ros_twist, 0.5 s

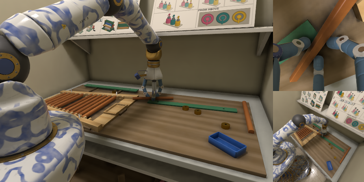R 639 -96 833, -2 4 -100, 89 46 0, 30, tips 0 -23 147, 20 12 147, -20 12 147. Base. Camera -128 -398 1147, 84 43 -32, 44 -90 -5

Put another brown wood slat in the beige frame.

twist: {linear: {x: -0.001, y: 0.000, z: -0.001}, angular: {x: 0.00, y: 0.00, z: 0.00}}
gripper: {position: 0.009}
thumb: {thumb_x: 0.000, thumb_y: 0.009, thumb_z: -0.001}
index: {index_x: -0.009, index_y: -0.006, index_z: 0.000}
middle: {middle_x: 0.010, middle_y: -0.006, middle_z: 0.000}
cmd_vel: {linear: {x: 0.000, y: 0.000}, angular: {z: 0.000}}
